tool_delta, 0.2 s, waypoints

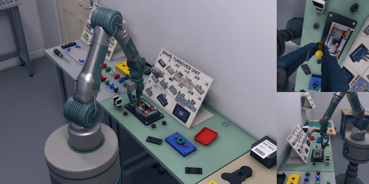R -33 1248 1655, 1 100 0, 82 -1 58, 19. Base. Camera 2218, -1 58 81, 100 2 0

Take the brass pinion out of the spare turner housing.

R491466541501500500481 B500500500
